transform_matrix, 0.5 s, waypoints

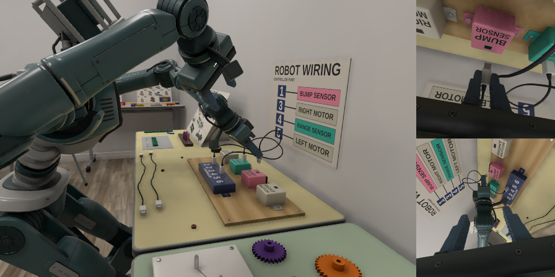R 396 -338 318, 50 61 -62, -63 -23 -74, 56. L 576 -146 114, 68 1 -74, -1 100 0, 15. Base. Camera 221 -890 359, 25 94 -24, 97 -25 1
right matrix: 0.592 -0.631 0.501 0.396 -0.760 -0.229 0.609 -0.338 -0.269 -0.741 -0.615 0.318; gripper: 0.056
left matrix: -0.736 -0.011 0.677 0.576 -0.008 1.000 0.008 -0.146 -0.677 0.001 -0.736 0.114; gripper: 0.015
base: 0.000 0.000 0.000

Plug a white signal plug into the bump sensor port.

right matrix: 0.593 -0.631 0.501 0.396 -0.759 -0.229 0.609 -0.338 -0.269 -0.741 -0.615 0.318
left matrix: -0.735 -0.012 0.678 0.577 -0.012 1.000 0.005 -0.145 -0.678 -0.005 -0.735 0.104; gripper: 0.000
